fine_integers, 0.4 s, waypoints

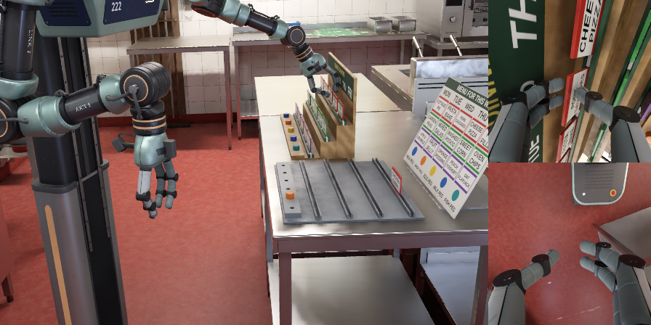R 277 -240 169, 0 0 -100, -2 100 0, 26, tips 0 -22 146, 12 21 147, -12 21 147. L 405 780 169, 51 26 -82, -74 -36 -57, 13, tips 0 16 145, 12 -15 146, -12 -15 147. Base. Camera 763 -1056 594, -33 88 -35, 94 34 -4
27668,-24016,16912,286,-31404,-46,2600,0,-2206,14553,1152,2104,14651,-1152,2104,14651,40486,77964,16892,-21941,13759,-4232,1349,0,1587,14536,1152,-1458,14649,-1151,-1486,14676,0,0,0

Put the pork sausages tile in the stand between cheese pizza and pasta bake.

27671,-24006,16913,284,-31405,-67,2581,0,-2278,14595,1152,2113,14624,-1152,2113,14624,40529,77870,16894,-21942,13763,-4234,1422,0,1629,14533,1151,-1413,14616,-1152,-1543,14659,-14,48,0
